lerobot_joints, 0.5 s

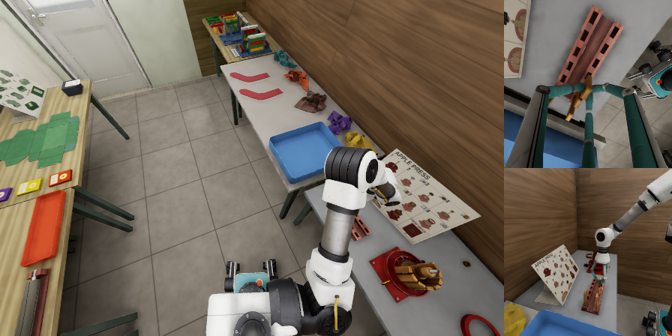R joints 137 4 125 116 56 44 -22, 432 -528 133, 0 -1 -100, -34 94 -1, 6, tips 0 -13 199, 5 6 197, -5 6 197. Torso joints 292. Base. Camera 119 -11 1047, 52 -1 -85, -3 -100 0
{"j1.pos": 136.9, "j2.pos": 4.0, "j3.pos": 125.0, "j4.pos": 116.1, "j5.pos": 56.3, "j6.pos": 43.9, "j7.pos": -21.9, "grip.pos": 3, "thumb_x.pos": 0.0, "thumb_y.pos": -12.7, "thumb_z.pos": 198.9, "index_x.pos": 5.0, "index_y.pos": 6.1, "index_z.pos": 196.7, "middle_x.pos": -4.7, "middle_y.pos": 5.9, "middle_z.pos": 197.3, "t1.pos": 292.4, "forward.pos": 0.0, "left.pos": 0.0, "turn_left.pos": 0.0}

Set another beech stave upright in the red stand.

{"j1.pos": 141.5, "j2.pos": -1.5, "j3.pos": 116.6, "j4.pos": 113.1, "j5.pos": 48.6, "j6.pos": 56.3, "j7.pos": -17.0, "grip.pos": 1, "thumb_x.pos": 0.0, "thumb_y.pos": 4.4, "thumb_z.pos": 192.9, "index_x.pos": -0.3, "index_y.pos": -7.2, "index_z.pos": 192.7, "middle_x.pos": 2.9, "middle_y.pos": -10.4, "middle_z.pos": 192.0, "t1.pos": 292.4, "forward.pos": 0.0, "left.pos": 0.0, "turn_left.pos": 0.0}
